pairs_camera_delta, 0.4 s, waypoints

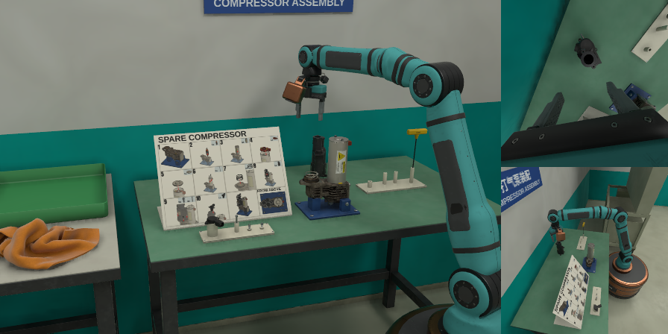R 224 -193 1982, -2 96 29, 86 16 -48, 80. Camera 1444, 0 -95 -32

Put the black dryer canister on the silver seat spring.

position x=+49 y=+43 z=+57 rotation rx=+2.1 ry=-21.6 rz=-8.0
